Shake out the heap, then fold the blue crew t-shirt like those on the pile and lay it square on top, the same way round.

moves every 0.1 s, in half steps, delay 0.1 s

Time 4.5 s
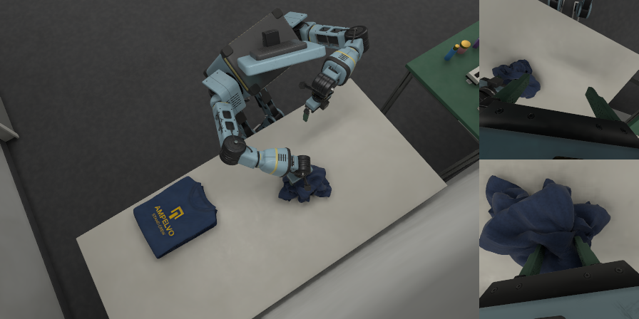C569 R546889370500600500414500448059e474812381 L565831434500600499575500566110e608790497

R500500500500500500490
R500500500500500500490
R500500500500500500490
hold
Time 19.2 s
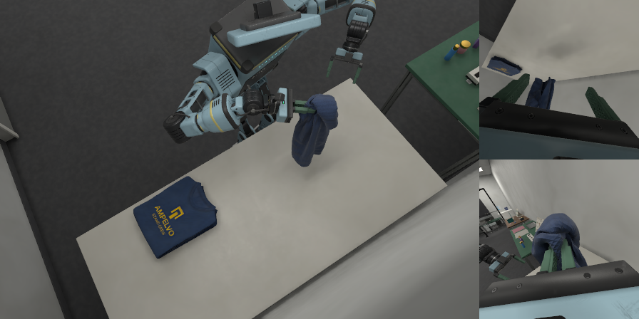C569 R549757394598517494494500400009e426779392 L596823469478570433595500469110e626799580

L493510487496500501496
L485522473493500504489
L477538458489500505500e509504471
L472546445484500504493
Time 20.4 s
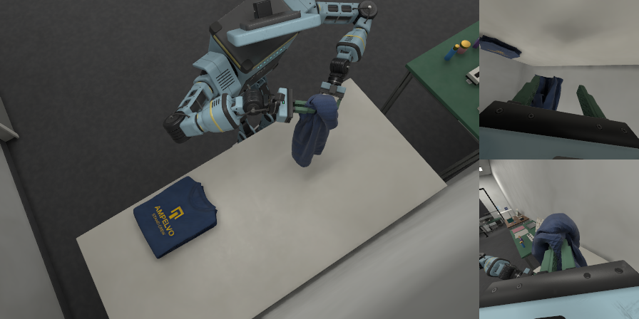C569 R549757394598517494494500400009e426778392 L579849438471544415595501467073e631819553

L483528465488498503500
L489520478492500502500
L495510489
L499502496498500500500
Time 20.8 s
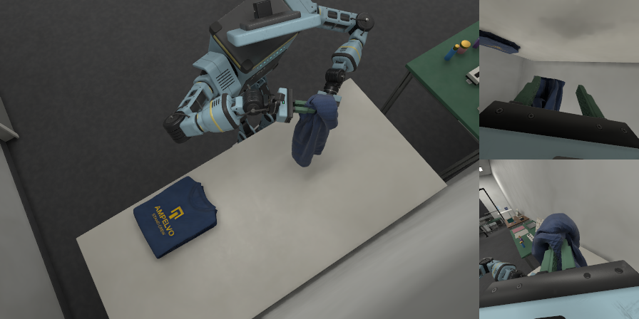C569 R549757394598517494494500400009e426778392 L576854433470538413595500468070e629827549

hold
hold
L496500493494500501497
L493500481487498505500
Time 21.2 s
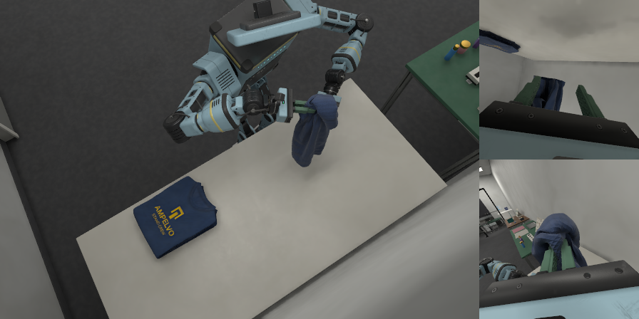C569 R549757394598517494494500400009e426778392 L576853432470536412595500468067e628829549

L489500470479498507500
L487498464475498508494
L487498462473498509500
L486498460471498509496
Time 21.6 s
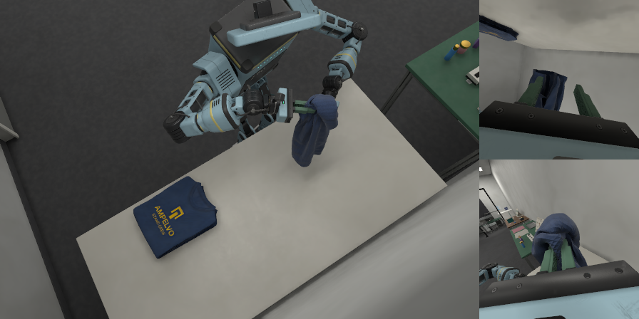C569 R549757394598517494494500400009e426778392 L573853425469519407595500469061e622843546

L487498462471498509500
L487498462471498509496
L489498464471498509500
L489498464471498509496
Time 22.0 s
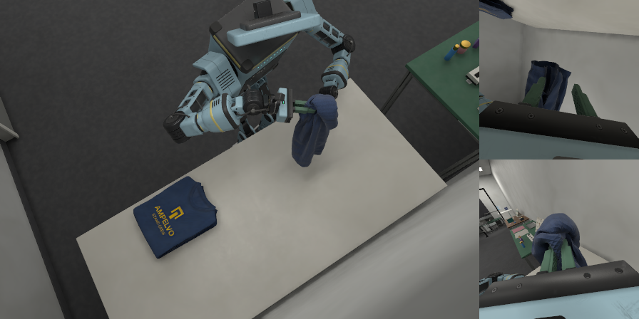C569 R549757394598517494494500400009e426778392 L571853416470496405595500470053e611860542

L487498464471498509500
L487498464471496509497
L489498470475496508500
L490500474479498507500
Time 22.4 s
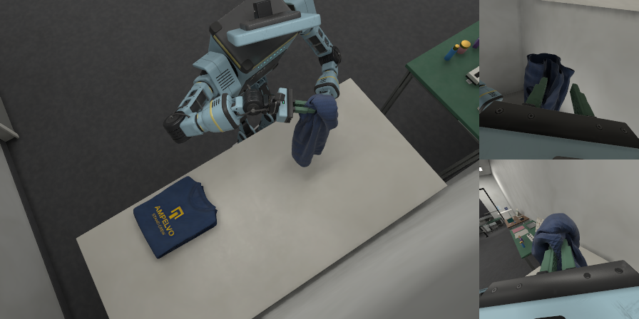C569 R549757394598517494494500400009e426778392 L568853409472475407596500471046e596872536

L493498479483498506500
L497500486488498503500
L499500494494500501500
L500500498
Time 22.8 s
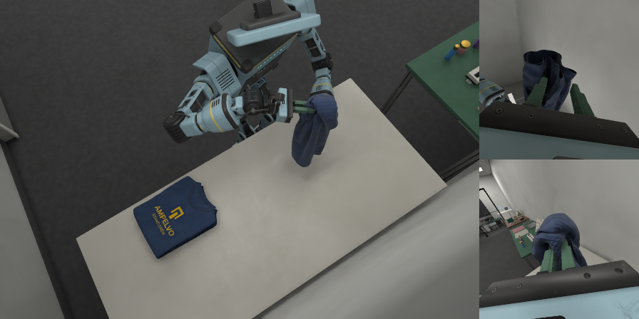C569 R549757394598517494494500400009e426778392 L567853405473466410596500472046e589875532

hold
hold
L496490483
L490480467500500500496
L489480464
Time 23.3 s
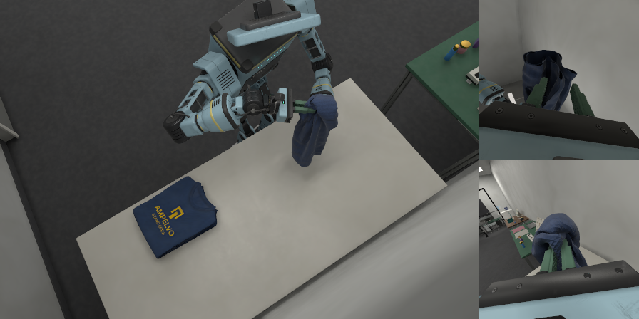C569 R549757394598517494494500400009e426778392 L566851403473466410596500472046e589875528

L491486469
L492488477
L495490487
L498494492
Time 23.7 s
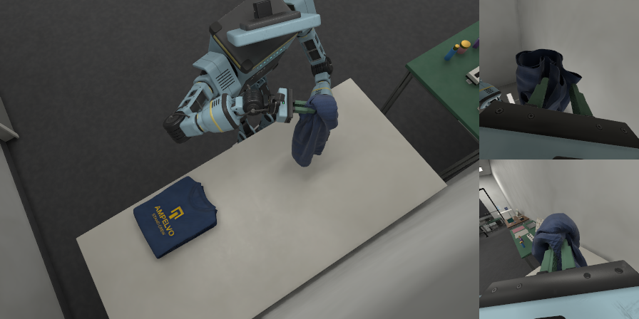C569 R549757394598517494494500400009e426778392 L564848397473466410596500472042e588873523

L500498498500500500497
hold
L500502500500500500479
hold
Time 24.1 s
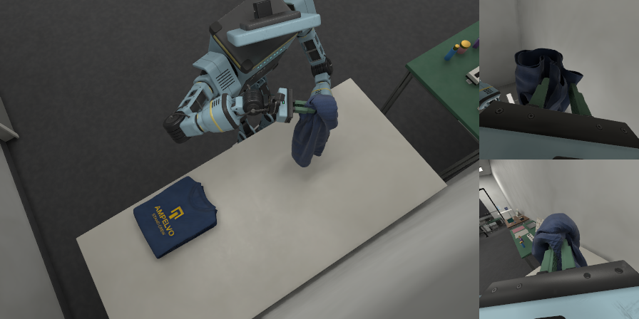C569 R549757394598517494494500400009e426778392 L564847396473466410596500472032e588873522

L500500500
hold
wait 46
L500500500500500500490
L500500500500500500490
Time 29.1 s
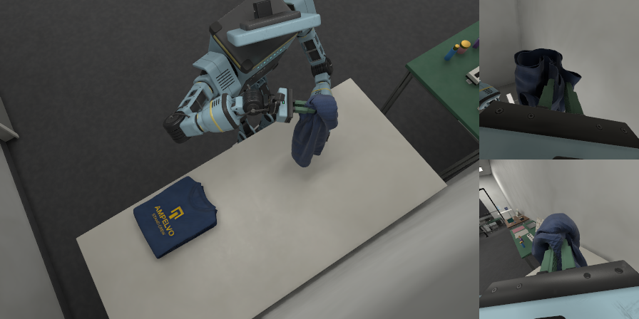C569 R549757394598517494494500400009e426778392 L564848396473466410596500472020e588873522

L500500500500500500490
L500500500500500500495
L500500500500500500495
hold
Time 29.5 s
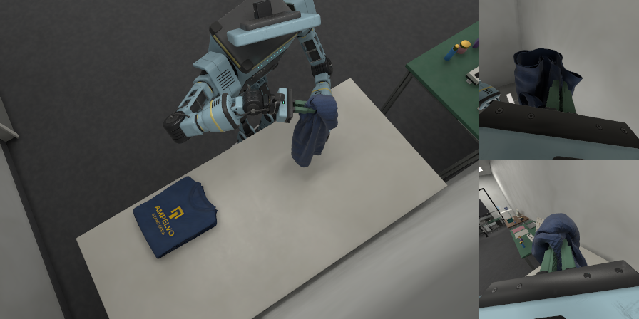C569 R549757394598517494494500400009e426778392 L564848396473466410596500472003e588873522

hold
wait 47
R500504500500500502500 L509490518501498496500
R498508499501500504500 L518480541502498489500
R498514499499500506500 L526468564503496485500
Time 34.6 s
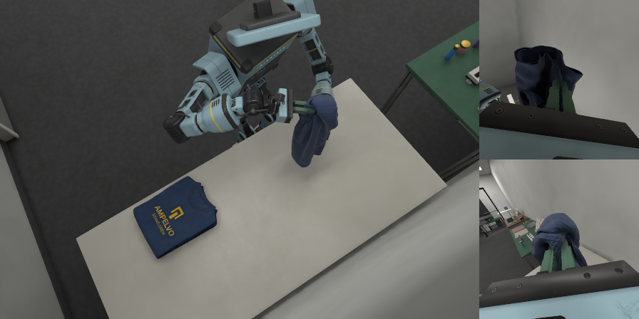C569 R549758394598519494494500400009e426778392 L566846400473467409596497473003e591872527

R496518499500500508500 L531460577504496481500
R495520497500500510500 L534456582505496478500
R495520497500500510500 L533454578505496478500
R495522497500498510500 L532452573503496479500
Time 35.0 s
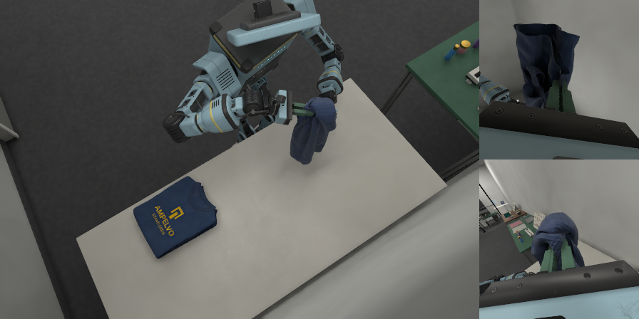C569 R548762393596526494494500400009e425778392 L573836418472475407596483476003e606865543

R495524497500500510500 L532452564503496479500
R495524495500500508500e501508498 L531452552503496479500
R495522497500500508500e505508497 L529452542503496479500
R497524497500500510500 L526452533500496475500
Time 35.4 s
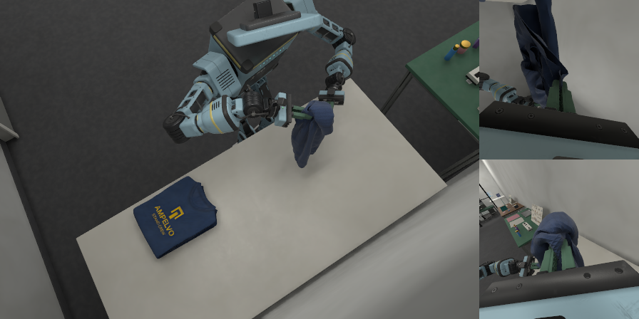C569 R547768392594533494494500400009e425780392 L580826430472482406592468478003e618851554

R498522499501500512500 L527448526499498469500
R497524497501500512500 L527448524498498467500
R497524497500500510500 L526446522496498468500
R497526497500500510500 L526448521496500468500
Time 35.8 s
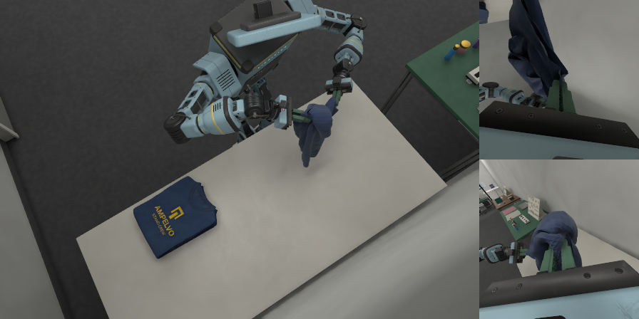C569 R546773392591541494494500400009e426780392 L586814435470487405583447481003e626833560

R498526499501500512500 L524446521496500468500
R498524499501500512500 L524446521496498468500
R497526497501500512500 L521448520496500468500
R497526497498500511500 L521448518496500468500
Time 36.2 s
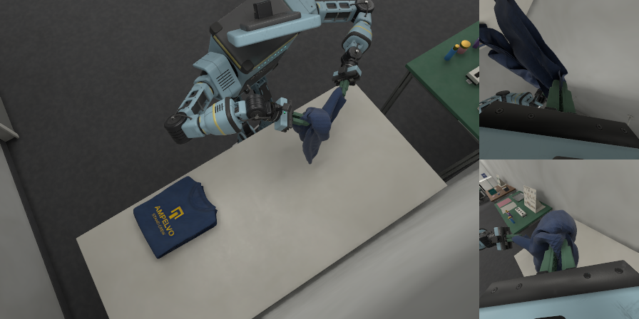C569 R546779391587549495493501400009e427779392 L591802440468492406567428483003e630814566

R497524497498500511500 L518448516497498470500
R497522497500498510500 L516448515497498472500
R497524497500500510500 L516448515497500472500
R499526496500500510500 L517448512497500472500
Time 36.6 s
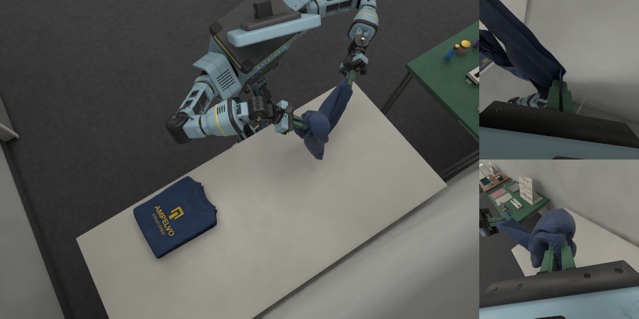C569 R545784391583556495494500400009e428779391 L594791443467497405550414486003e629796571

R500524498500500510500 L515446513497498470500
R500526498500500510500 L513442511496498468500
R498528499500500510500e509506496 L513440509496498468500e477432516
R499530496501500512500 L512438507498498467500e476438512
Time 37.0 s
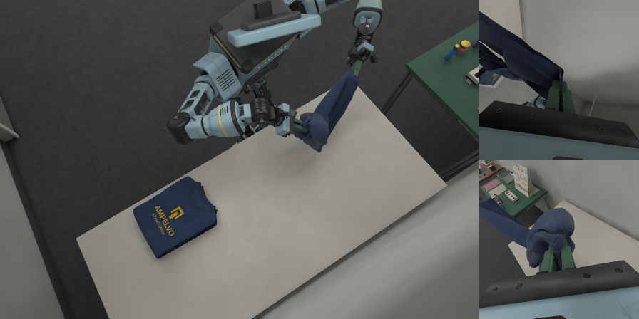C569 R545790390578562495494500400009e430779391 L598779446469502405528405489003e624781575

R499528496501500512500 L508438506498500467500e476442510
R499528496498500511500 L508438506497500470500e477450508
R499526496498500511500 L505444505497498472500e481460505
R500520498500500508500 L502456501497498478500
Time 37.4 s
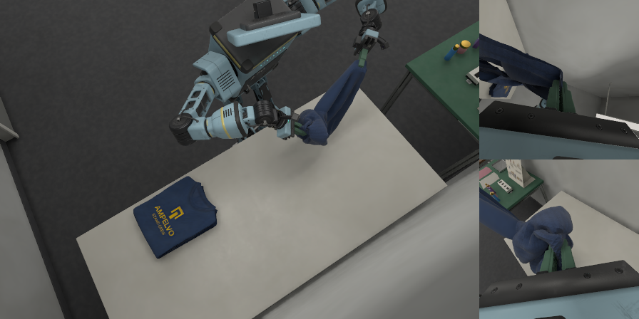C569 R545796389573568495494500400010e432779390 L599766447471508405506401490003e619770576

R500514498501500506500 L500466500498500484500
R500510498 L500480500500500490500
L500490500e500500500
hold
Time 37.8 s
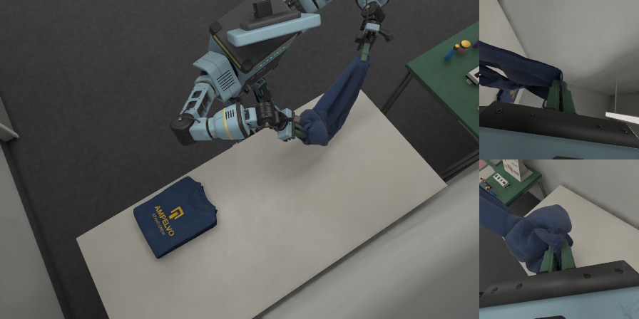C569 R545799389571570496493501400010e432779390 L599761447472509405498400491003e618767576

hold
hold
R500500500
hold
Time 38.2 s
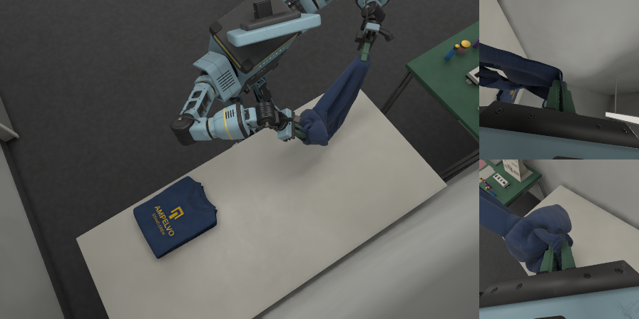C569 R545798389571570496493501400010e432779390 L599761447472509405498400491003e618767576

hold
hold
hold
hold
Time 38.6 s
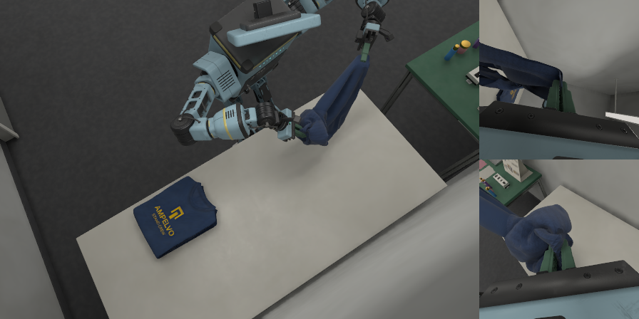C569 R545799389571570496493501400010e432779390 L599761447472509405498400491003e618767576

hold
hold
R500500500499498502510 L500498500500500498500
R498498500499500502504 L500492500496500493500
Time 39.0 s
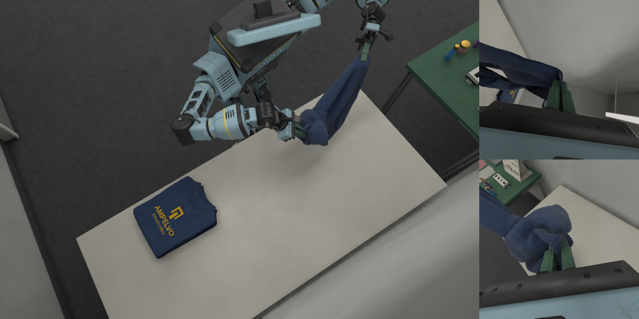C569 R545799389571571496494500400018e433779390 L599761447472509405497400491003e618767576

R496496501500500500523 L500484498495502487500
R494496501 L499474496495502479500e502498491
R492494500500500500540 L499466494493502473500e503498487
R487494499498500500533 L498462492493504471500e503496485
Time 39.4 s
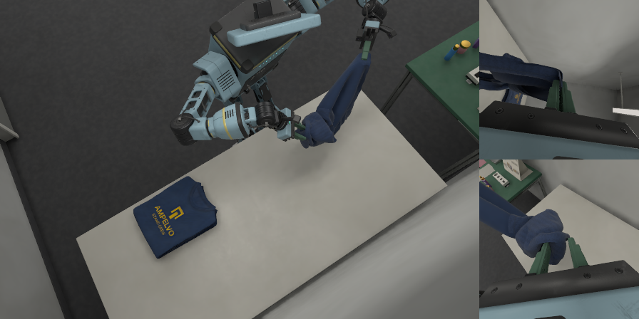C569 R544798389571571496494500400050e432779390 L599756446472510404482402495003e618767574

R485496499498500500530 L496460493491504469500e504496483
R485498499500498500500 L494460491491504469500e504494481
R485498499501496498500 L493458489493502471500e503492477
R481502498501496496500 L495456487492502469490e504492472
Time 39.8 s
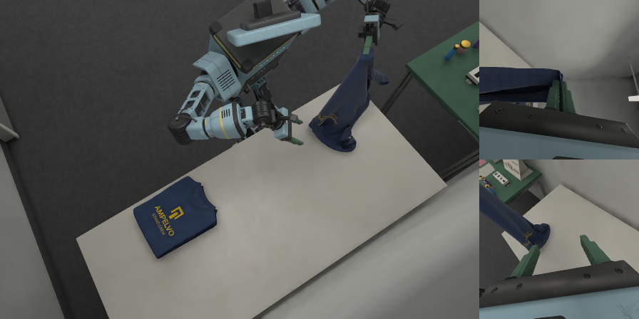C569 R541797389571570497495500400080e429780391 L598747444472510405460408502003e619766570

R477500497499496496500 L490456486492504469500e501490471
R474498494499494496500 L488454484492504469500e500488467
R474500494501494496500 L487456481494502468500e501488463
R469496493501496494500 L487452479492502469500e499486461
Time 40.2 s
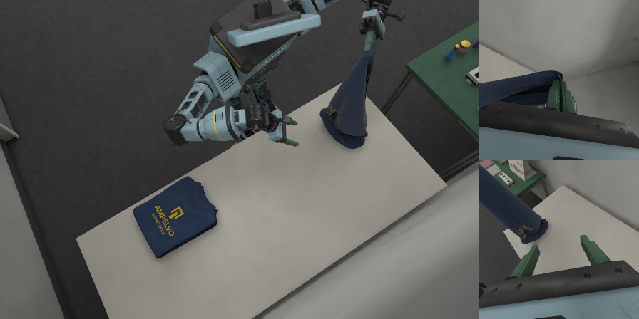C569 R535797388574568499499500400080e423784392 L596737441472513405439421507003e619763563

R467500490501496494500 L487456479493502471500e498486459
R462500489501494496500 L484454477493502471500e499488453
R462496489501494496500 L480448476492504469500e493482452
R459502485501496496500 L481454474492504469500
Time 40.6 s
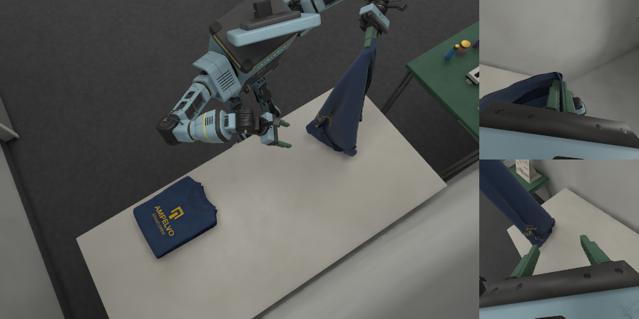C569 R527797386576565503503500400080e415788394 L592727436473514405423437512003e619760553

R455500484499496494500 L479450472492502469500
R451498485499494494500 L474446471492502469500
R449500486501494496500 L474446469493502471500
R448502482501494496500 L475446467493502471500
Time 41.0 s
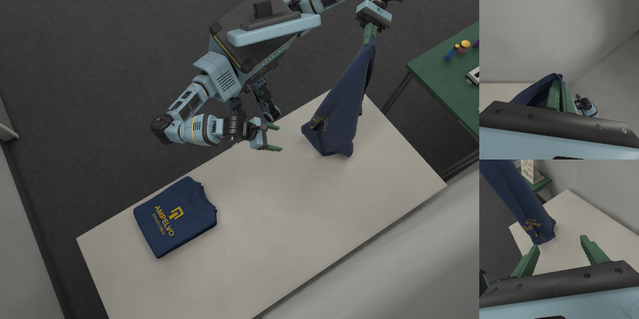C569 R517797383579561506507500400080e406794398 L587716429475516404411458516003e613753543

R448500480501496496500 L474446467493502471500
R450500481501496496500 L474450469493502473500
R453500485499496496500 L477454473494502475500
R464502488 L485466479496502483500
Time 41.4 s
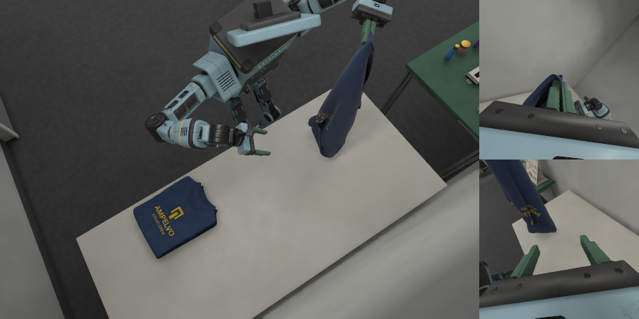C569 R505797379581559508511500401080e399799403 L582705423476517404404478520003e606747532

R478502493500498498500 L490478484497500488500
R489500497 L496488493
L498494499498500499500
hold
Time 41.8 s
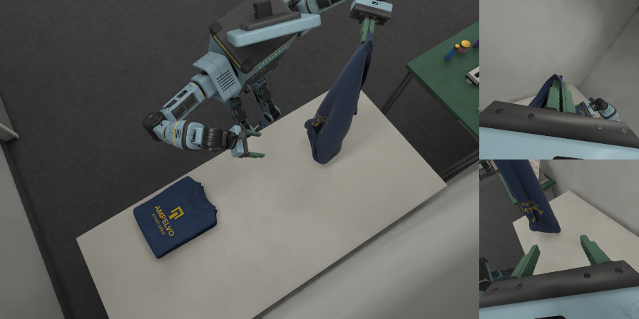C569 R502797378581558509511500401080e398800405 L580702420477517404403483520003e603745529

hold
hold
hold
hold
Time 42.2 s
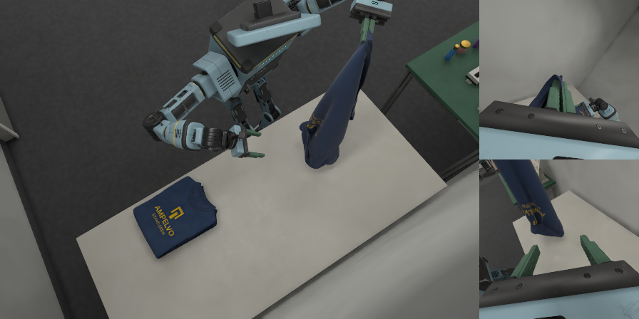C569 R502797378581558509511500401080e398800405 L580702420477517404404483520003e603745529

hold
hold
hold
hold
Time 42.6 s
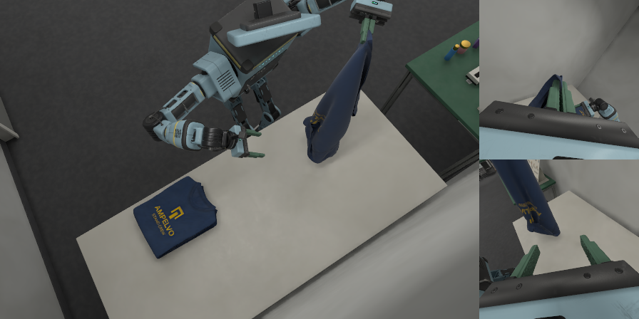C569 R502797378581558509511500401080e398800405 L580702420477517404404483520003e603745529

hold
hold
hold
hold
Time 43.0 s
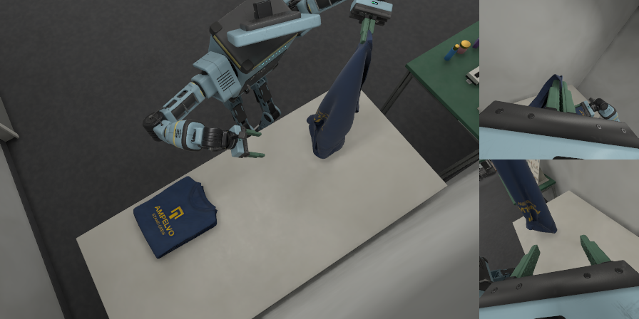C569 R502797378581558509511500401080e398800405 L580702420477517404404483520003e603745529

hold
hold
hold
hold
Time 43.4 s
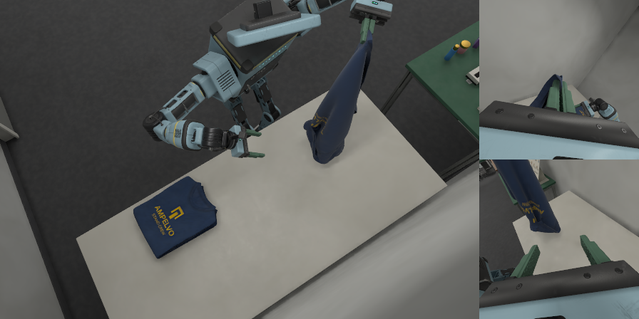C569 R502797378581558509511500401080e398800405 L580702420477517404404483520003e603745529

hold
hold
hold
hold
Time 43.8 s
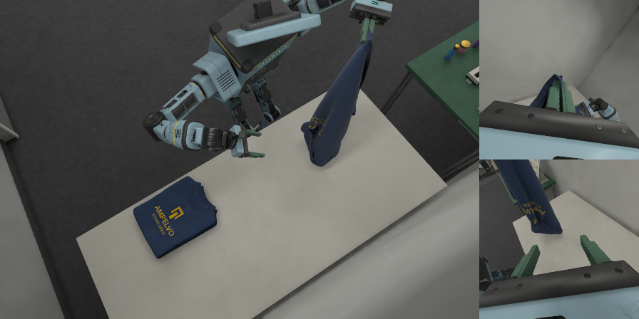C569 R502797378581558509511500401080e398800405 L580702420477517404404483520003e603745529

hold
hold
hold
hold
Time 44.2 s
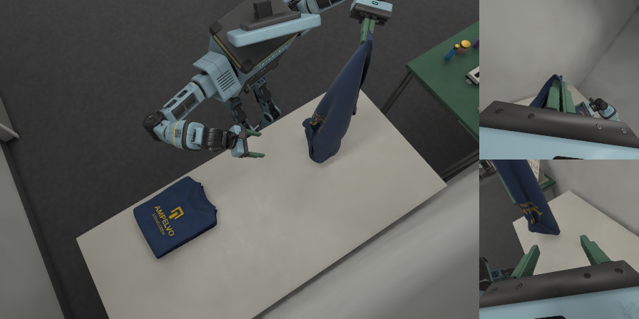C569 R502797378581558509511500401080e398800405 L580702420477517404404483520003e603745529

hold
hold
hold
hold
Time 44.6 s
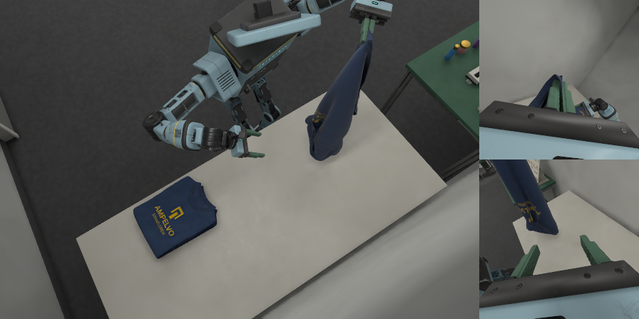C569 R502797378581558509511500401080e398800405 L580702420477517404404483520003e603745529

hold
hold
hold
hold
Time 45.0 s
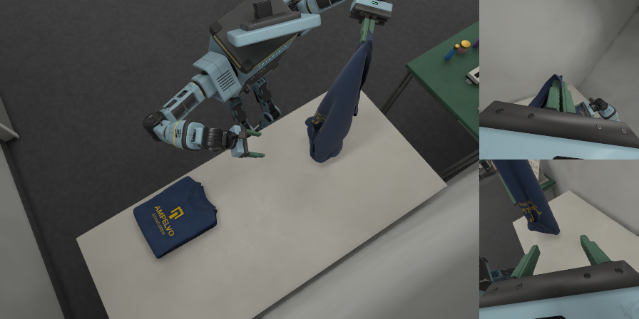C569 R502797378581558509511500401080e398800405 L580702420477517404404483520003e603745529

hold
hold
hold
hold
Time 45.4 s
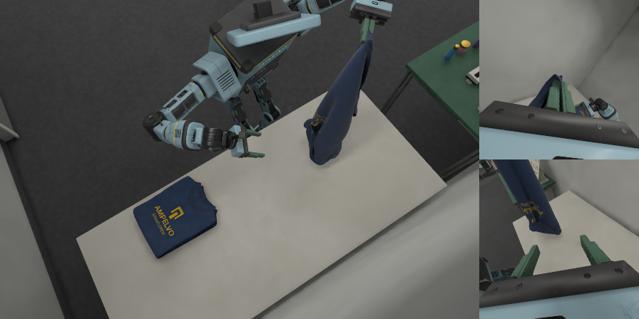C569 R502797378581558509511500401080e398800405 L580702420477517404404483520003e603745529

hold
hold
hold
hold
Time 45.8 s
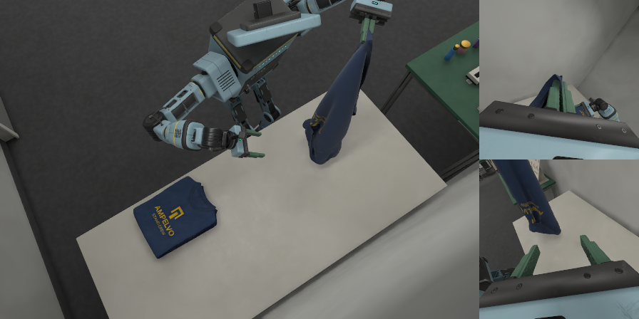C569 R502797378581558509511500401080e398800405 L580702420477517404404483520003e603745529

hold
hold
hold
hold
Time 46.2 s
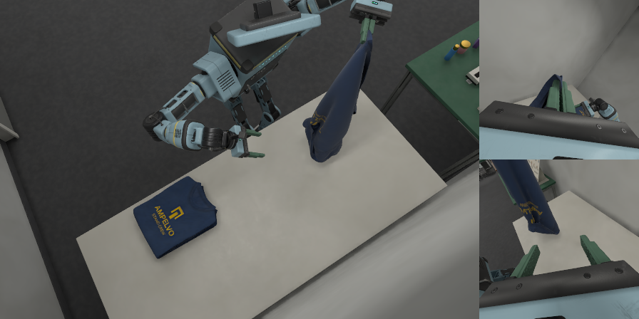C569 R502797378581558509511500401080e398800405 L580702420477517404404483520003e603745529

hold
hold
hold
hold
hold
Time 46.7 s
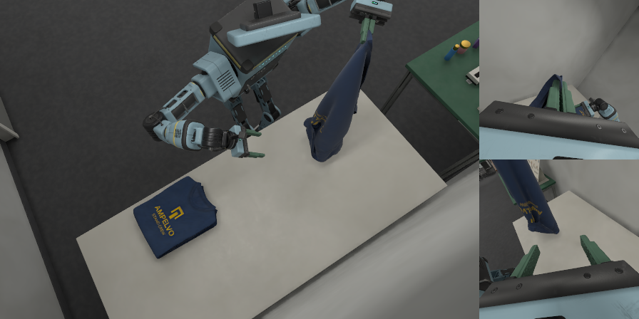C569 R502797378581558509511500401080e398800405 L580702420477517404404483520003e603745529

hold
hold
hold
hold
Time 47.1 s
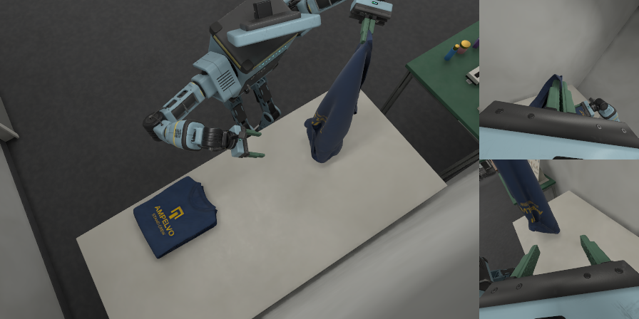C569 R502797378581558509511500401080e398800405 L580702420477517404404483520003e603745529

hold
hold
hold
hold
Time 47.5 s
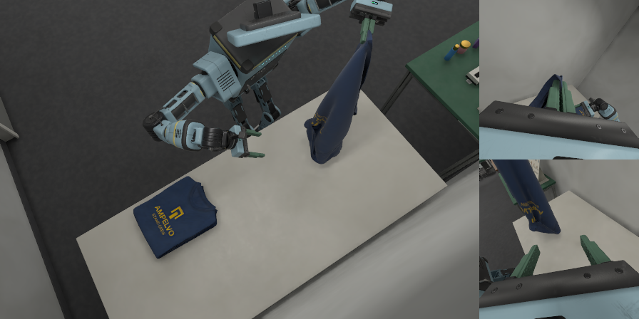C569 R502797378581558509511500401080e398800405 L580702420477517404404483520003e603745529

hold
hold
hold
hold
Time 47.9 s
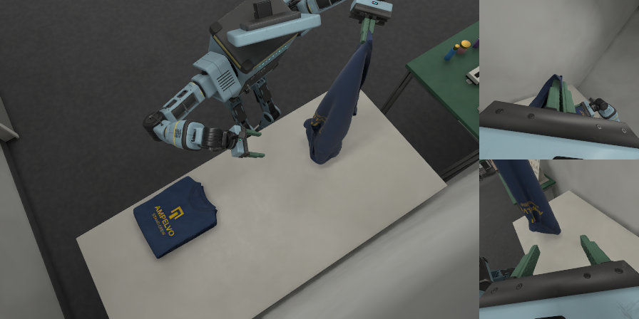C569 R502797378581558509511500401080e398800405 L580702420477517404404483520003e603745529

hold
hold
hold
hold
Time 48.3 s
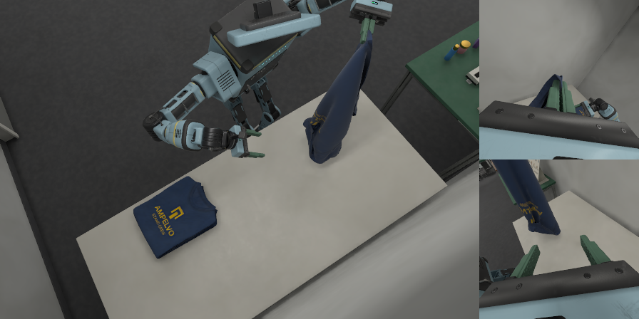C569 R502797378581558509511500401080e398800405 L580702420477517404404483520003e603745529

hold
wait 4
L500500500500504492500
L500502500498506484500
L498504499495510479500
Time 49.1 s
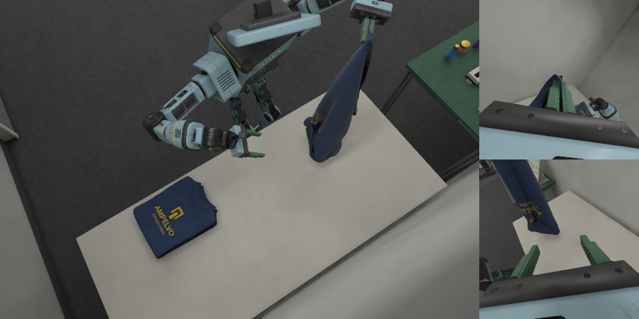C569 R502797378581558509511500401080e398800405 L580702421476517404403487522003e603746528

L498506499495512472500
L498506499495514470500
L496506499494514468500
L496508499495514470500
